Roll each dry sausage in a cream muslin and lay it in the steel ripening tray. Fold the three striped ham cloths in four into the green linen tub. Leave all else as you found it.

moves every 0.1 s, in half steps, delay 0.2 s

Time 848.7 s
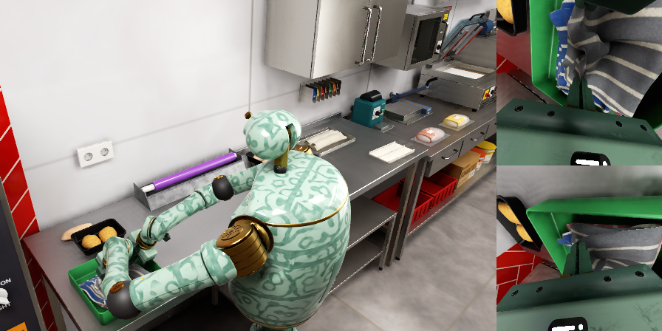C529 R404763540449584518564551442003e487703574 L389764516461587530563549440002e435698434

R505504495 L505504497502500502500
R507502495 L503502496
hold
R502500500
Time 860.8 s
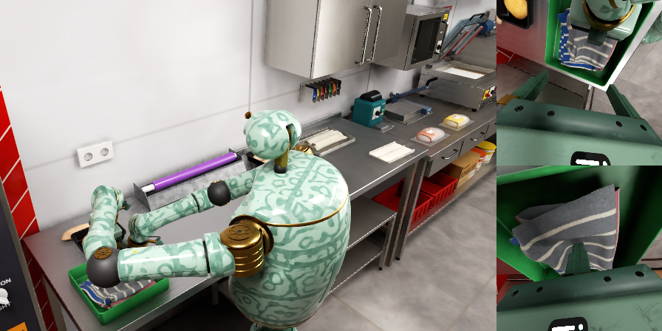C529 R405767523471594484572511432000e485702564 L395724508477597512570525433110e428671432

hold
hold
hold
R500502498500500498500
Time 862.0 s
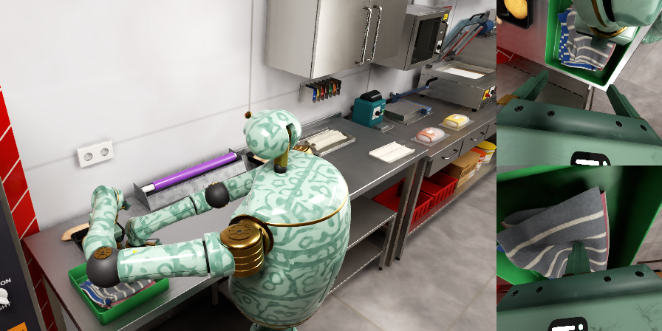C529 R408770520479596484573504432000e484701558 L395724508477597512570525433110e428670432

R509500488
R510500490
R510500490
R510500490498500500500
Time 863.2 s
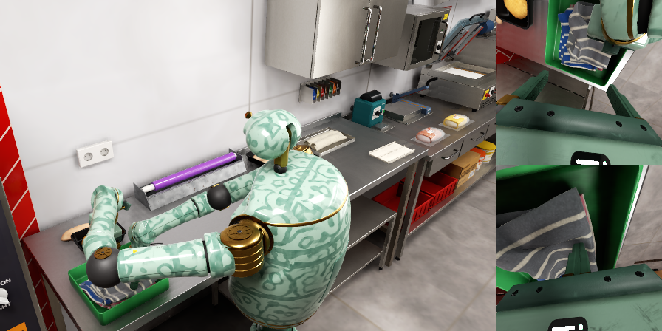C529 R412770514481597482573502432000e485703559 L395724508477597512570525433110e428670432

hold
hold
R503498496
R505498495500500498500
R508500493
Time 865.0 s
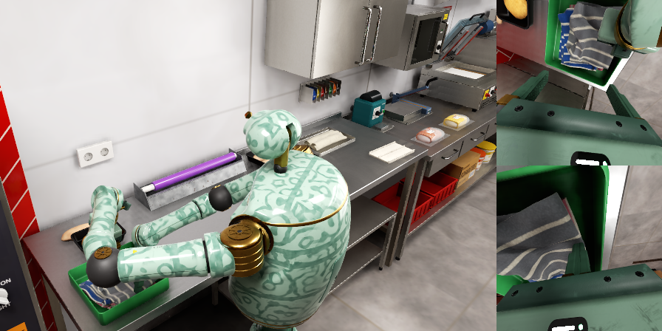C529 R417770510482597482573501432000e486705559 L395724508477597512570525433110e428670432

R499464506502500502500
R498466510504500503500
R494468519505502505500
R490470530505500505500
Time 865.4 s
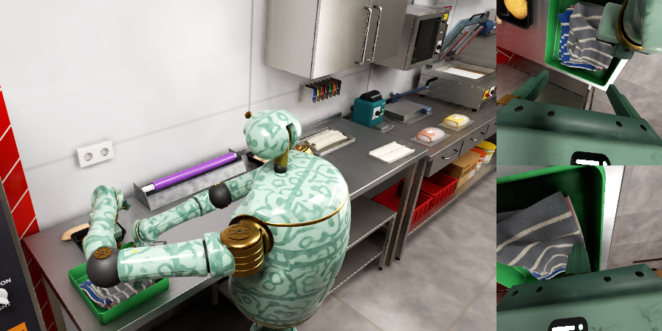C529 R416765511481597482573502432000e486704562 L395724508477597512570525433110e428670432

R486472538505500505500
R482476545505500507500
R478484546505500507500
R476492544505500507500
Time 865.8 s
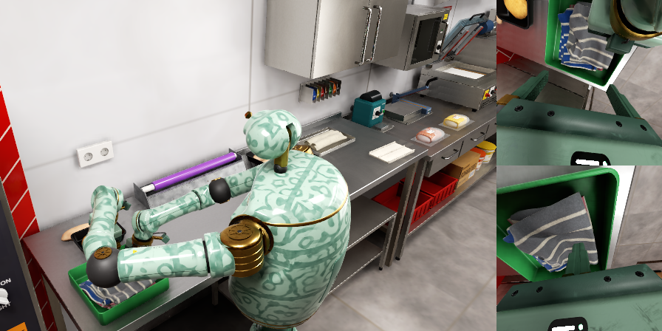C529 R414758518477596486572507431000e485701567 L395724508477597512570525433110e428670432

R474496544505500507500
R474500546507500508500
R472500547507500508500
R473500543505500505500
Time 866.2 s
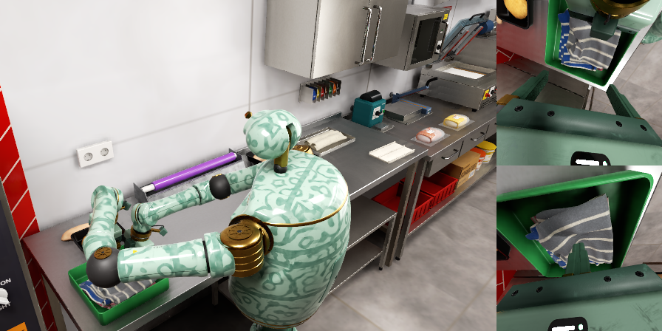C529 R409757527472595489572513432000e485700571 L395724508477597512570525433110e428670432

R473500541505500505500
R476502536505500507500
R477506532
R480512528503500505500
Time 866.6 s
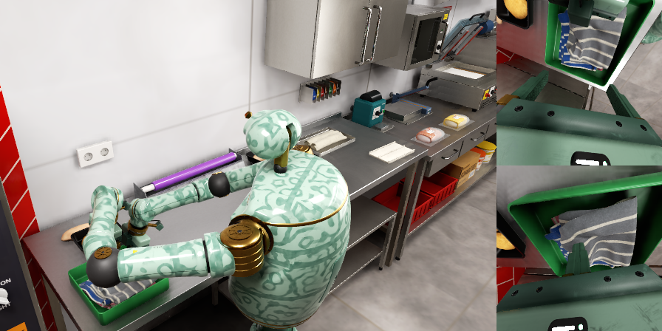C529 R403757536468595493572519433000e485699572 L395724508477597512570525433110e428670432

R481520523504500503500
R486524518504500503500
R492520511
R499514504
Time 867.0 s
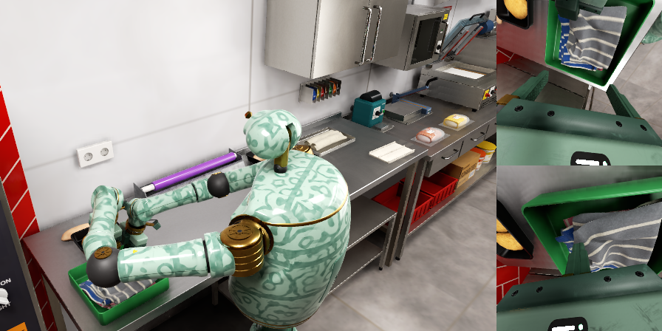C529 R399761542466594495571522433000e484698571 L395724508477597512570525433110e428670432

R502510498
R502510498
R503510496
R503508496
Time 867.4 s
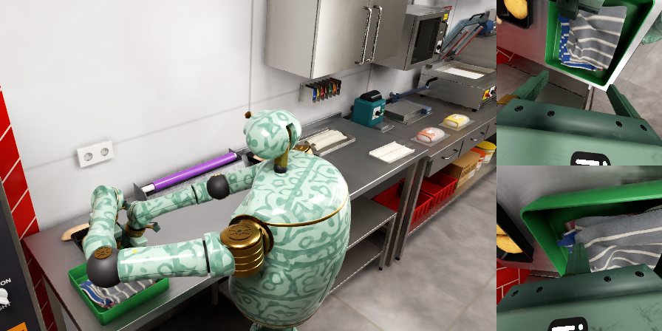C529 R398764543465594495571523433000e484699569 L395724508477597512570525433110e428670432

R505506495
R507506495498500500500
R509506494
R510506492498500498500
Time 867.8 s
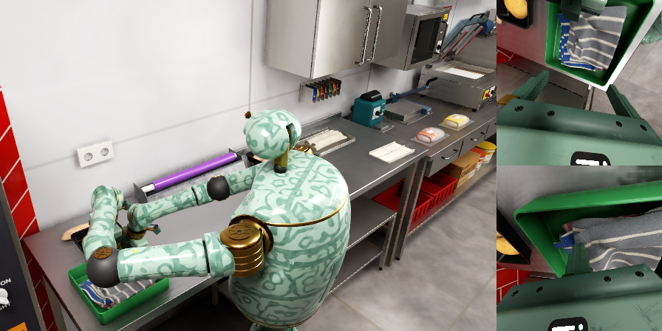C529 R399765542465594495571523433000e484700568 L395724508477597512570525433110e428670432

R510506490
R510504490
R510504492498500500500
R510502492
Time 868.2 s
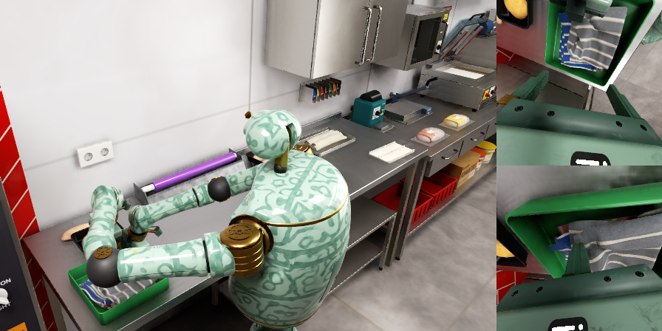C529 R400767540467594494571521433000e485701568 L395724508477597512570525433110e428670432

R510502492
R508502491498500498500e499498504
R508502493e497496504
R505500495
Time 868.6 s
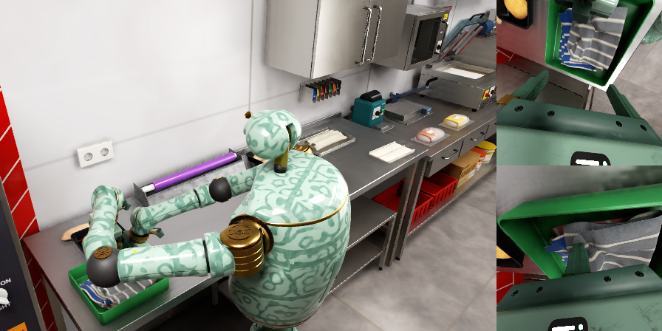C529 R402768539467594493571520433000e486702569 L395724508477597512570525433110e428670432

R505500497
hold
hold
hold
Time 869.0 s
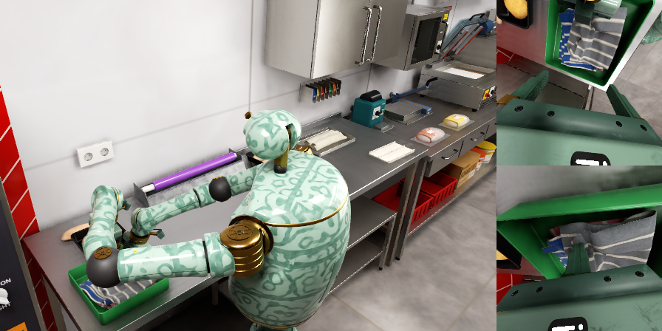C529 R403768538468594493571519433000e486702570 L395724508477597512570525433110e428671432

hold
R502490498
R505480497498498500500
R505476497
R508476493498500498500
R512478490499500496500
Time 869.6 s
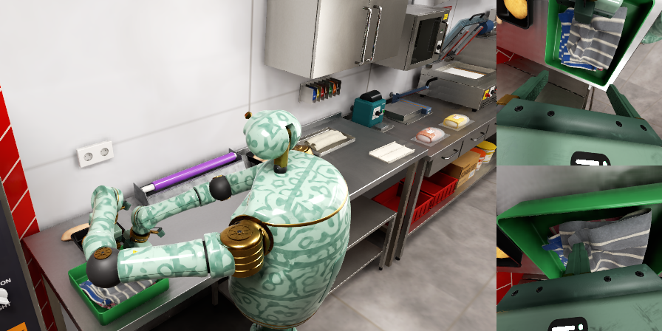C529 R404765537468594492572519433000e486701571 L395724508477597512570525433110e428671432

R517480489497500495500
R521482486495500495500
R526486485495500493500
R526494485497500493500
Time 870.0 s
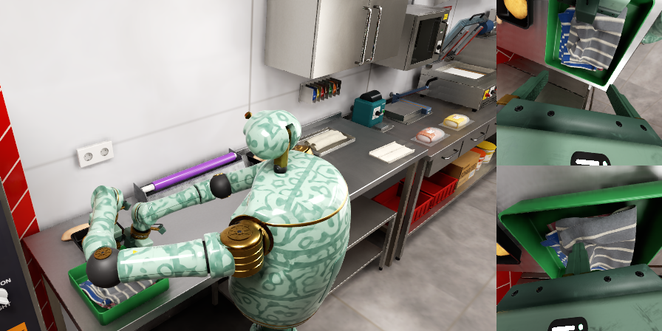C529 R406761535470595491572516433000e486701573 L395724508477597512570525433110e428671432

R523502486497500493500
R521510486497500495500
R519516488497500495500
R517520489497500495500
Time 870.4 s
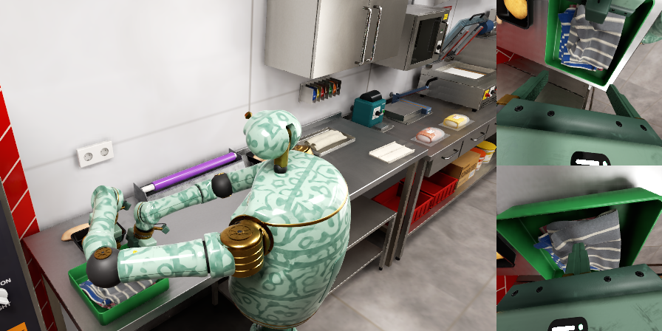C529 R410760533474596489573512432000e487701575 L395724508477597512570525433110e428671432

R514520491497500495500
R509518494
R505514497500500498500
R502512498500500498500
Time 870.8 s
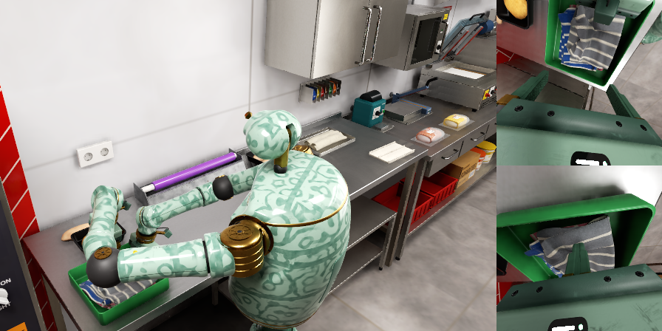C529 R414765530477596486573507432000e488703575 L395724508477597512570525433110e428671432

R502510498
R504510499500500498500
R505508497500500498500
R505508497
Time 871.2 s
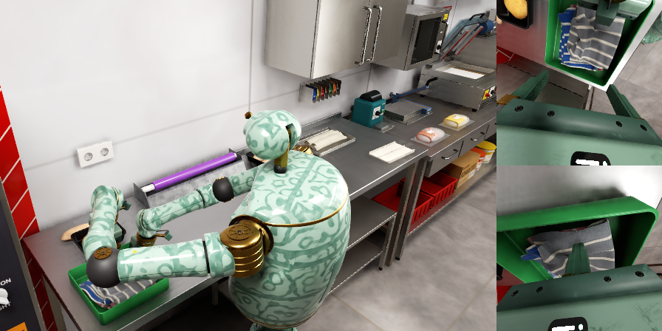C529 R414767530478597486573507432000e488704573 L395724508477597512570525433110e428671432

R505508497498500498500
R507508495
R508506493
R510504492498500500500
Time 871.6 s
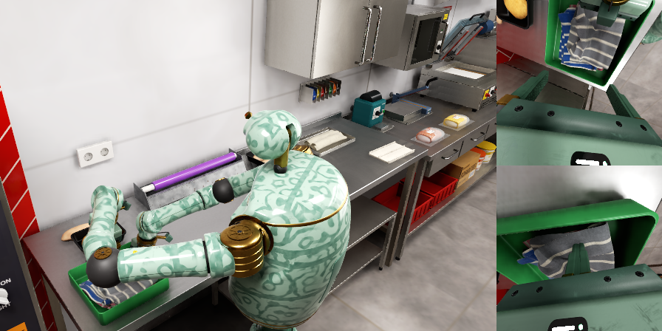C529 R415769529480597486573505432000e488705572 L395724508477597512570525433110e428671432

R512502490
R512500490498500498500
R510500490
R508500489
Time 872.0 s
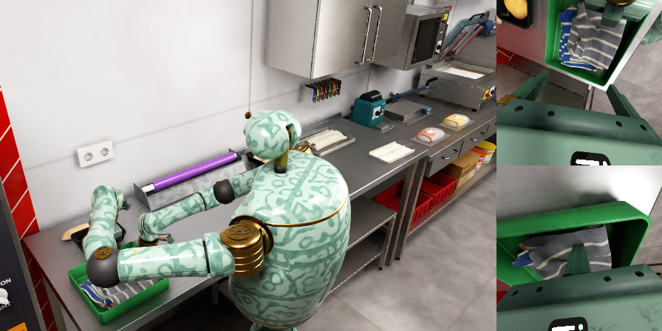C529 R417770528481597485573504432000e489706573 L395724508477597512570525433110e428671432

R510500490
R510500492498500500500
R510500492
R508498491
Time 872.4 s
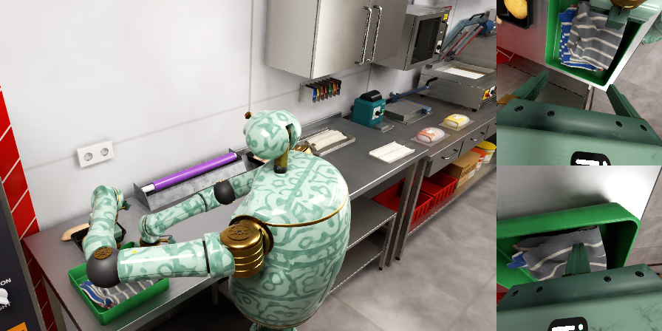C529 R419770526481597485573503432000e489707572 L395724508477597512570525433110e428671432

R508498491
R508498491
R508500493498500498500
R505500497
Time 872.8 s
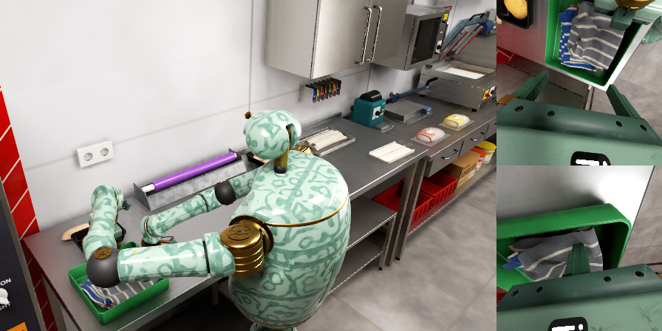C529 R421770524482597484573503432000e490707573 L395724508477597512570525433110e428671432

hold
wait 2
R503498496
R505498495
R508500493
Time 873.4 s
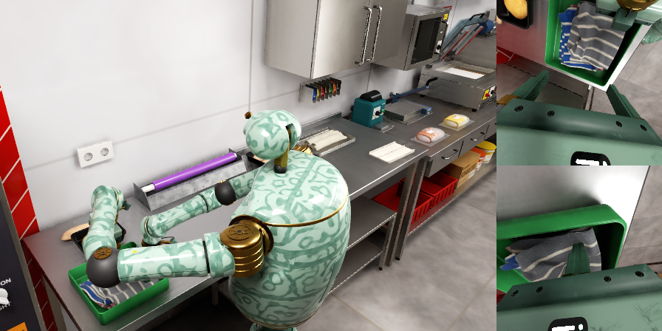C529 R421770523483597483573501432000e490708573 L395724508477597512570525433110e428671432

R509500494
R510500492
R510500492
R510500492
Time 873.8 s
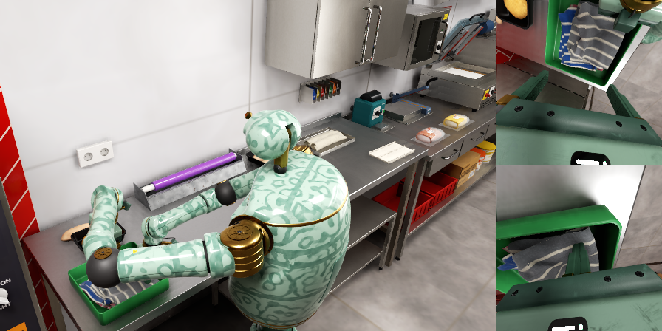C529 R423770522483597483573502432000e490708573 L395724508477597512570525433110e428671432

R509500494
R509500494
R508500493498502500500
R508498493
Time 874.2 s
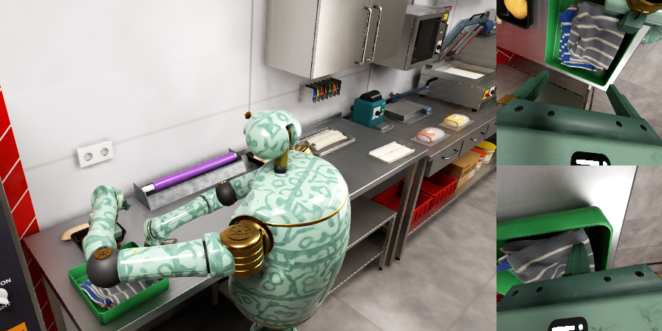C529 R424770521483597483573502432000e491709573 L395724508477597512570525433110e428671432

R506498493
hold
R502500498
hold
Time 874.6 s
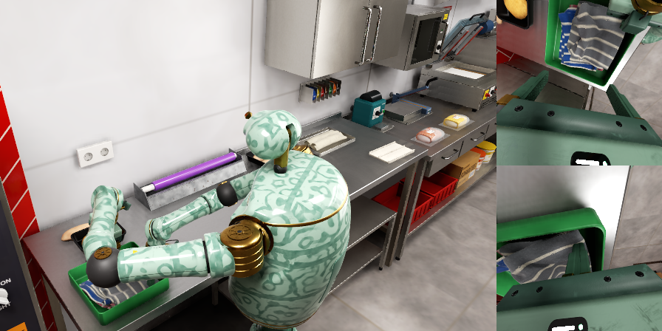C529 R426770519483597483573501431000e491709573 L395724508477597512570525433110e428671432

hold
R500484502
R500468502502498500510
R499460506504498501506
R496462507504500503506
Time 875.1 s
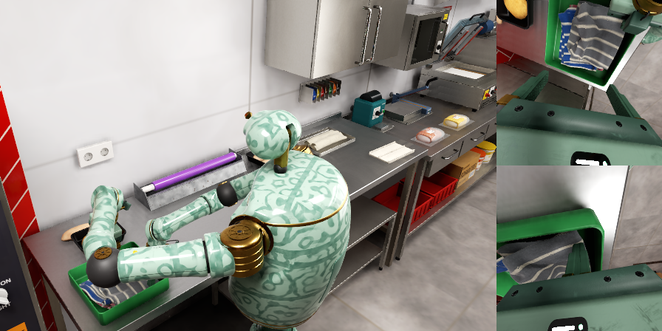C529 R426770519483597483573501431000e491709574 L395724508477597512570525433110e428671432

R490462516504500503500
R487460522504500503510
R479462530504500503500
R474466537505500505509
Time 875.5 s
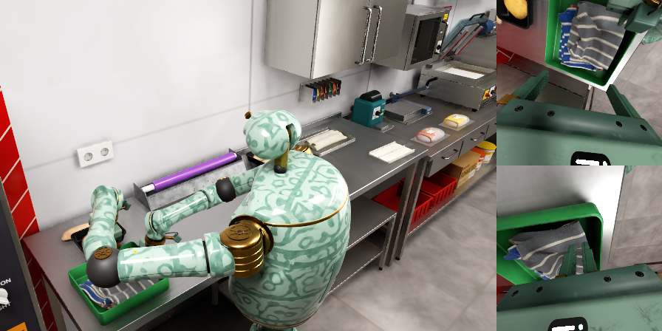C529 R425761521481597485573504432012e490705576 L395724508477597512570525433110e428671432

R471476539
R471484539504500503507
R471492539504500503500
R470496537504500503506
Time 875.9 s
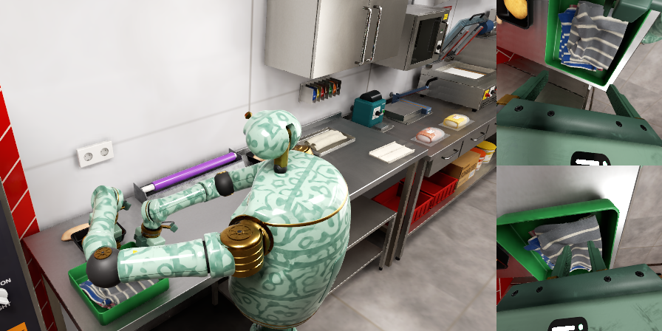C529 R420755528479597488573508432031e488701579 L395724508477597512570525433110e428671432

R470500537504500503500
R470502535502500502506
R470502535502500502500
R470502535502500502505
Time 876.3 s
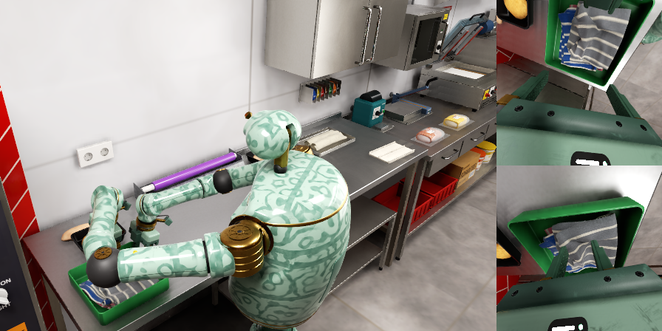C529 R413754536477597490573510432044e487699579 L395724508477597512570525433110e428671432

R473502533
R475504530502500502500
R486502518
hold
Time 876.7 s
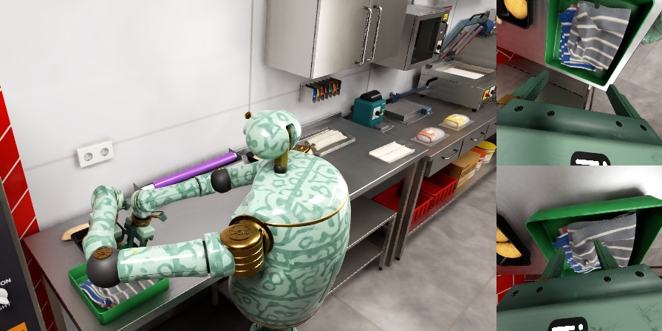C529 R407754543476597490573511433055e486698578 L395724508477597512570525433110e428671432

hold
hold
R493500492502500502490
R487500485501500504477
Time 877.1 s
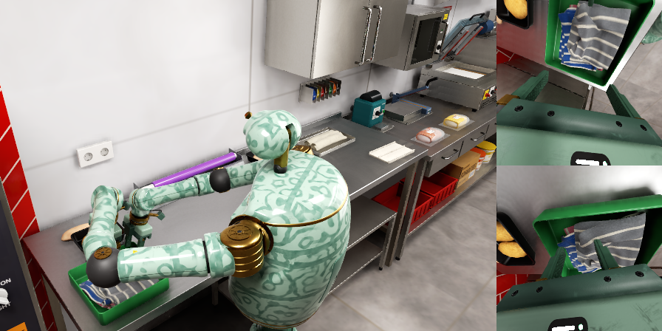C529 R405755545476597491573512433055e485697578 L395724508477597512570525433110e428671432

R482500478499500504500
R482500478499500504486
R483502476499500506500
R483502476499500506491
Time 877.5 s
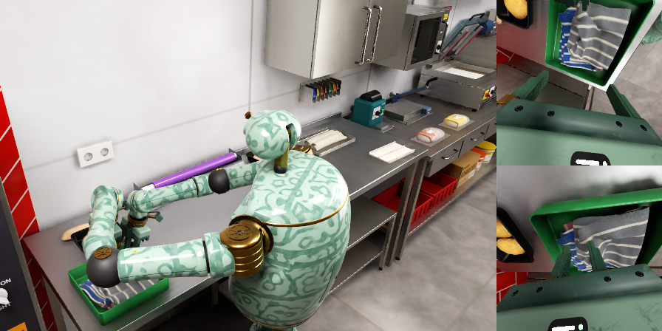C529 R403755543474596491573514433032e484697574 L395724508477597512570525433110e428671432

R483504476499500506500
R483504474499500506500
R486508477501500506500
R488510477499500506492
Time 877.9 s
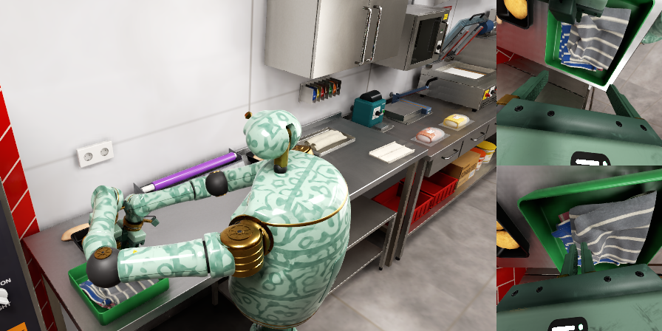C529 R399756538470595490572516433008e483696569 L395724508477597512570525433110e428671432

R490510480499500506500
R492510480
R496510489
R499510494
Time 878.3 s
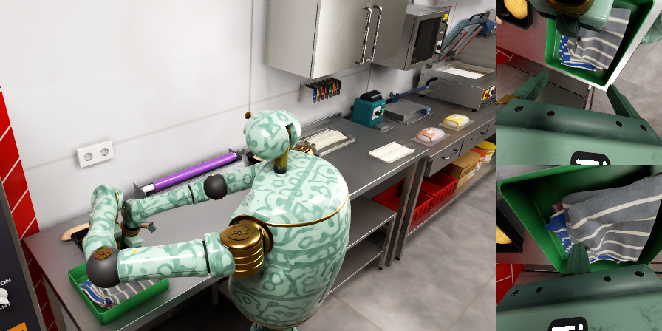C529 R396758533467594490572518433000e482696564 L395724508477597512570525433110e428671432

R500510500
R500508498
R500508498
R500508498
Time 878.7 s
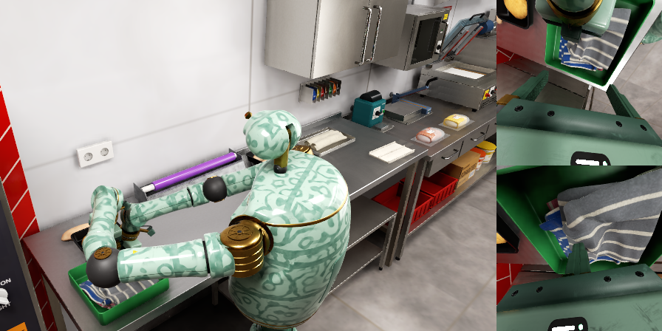C529 R396760532466594490571518433000e481696561 L395724508477597512570525433110e428671432

R500510498
R502510498
R502510498
R503508496
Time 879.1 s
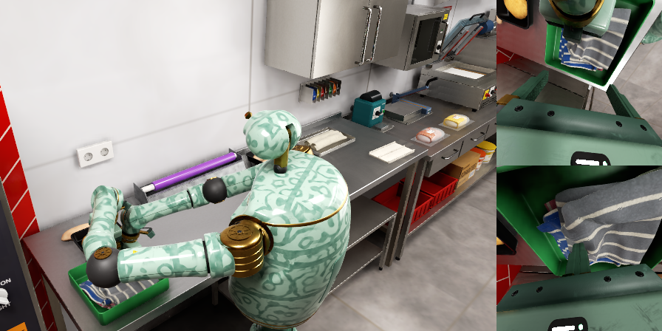C529 R395762531466594490572518433000e481697559 L395724508477597512570525433110e428671432

R505510495
R505510495
R505510495
R506508493
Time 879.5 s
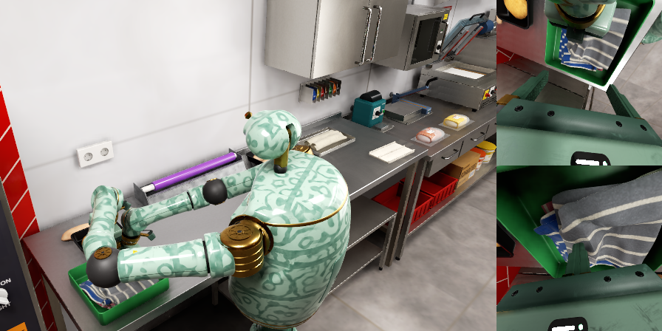C529 R396764531466594490571518433000e482697558 L395724508477597512570525433110e428671432

R508508493
R508508493
R507508495
R505506495
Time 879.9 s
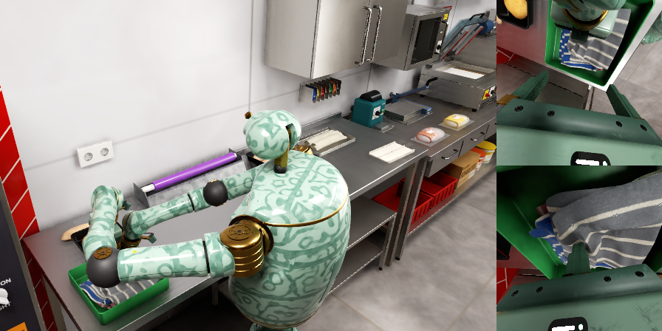C529 R397767529466594490572518433000e482699558 L395724508477597512570525433110e428671432

R505506495
R505506495
R505508495
R505508497
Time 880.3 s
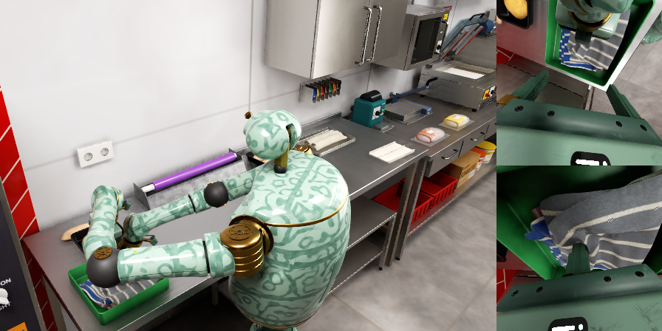C529 R398768528466594490571519432000e483700557 L395724508477597512570525433110e428671432

hold
hold
hold
hold
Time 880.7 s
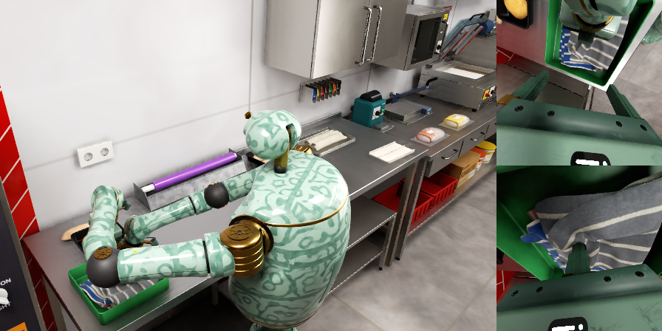C529 R399770528466594490571518433000e483700557 L395724508477597512570525433110e428671432

R498498502
R495498505500500502500
R495498505
R494500507
R494498507
R494498509502500502500
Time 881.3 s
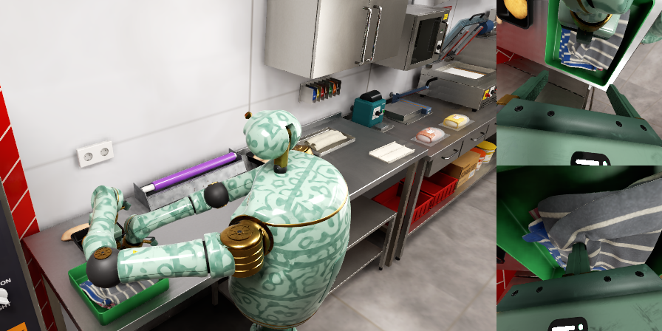C529 R398770528465593490571519433000e483700557 L395724508477597512570525433110e428671432

R494500509
R492500509
R492498509502500502500
R492498509504500503500
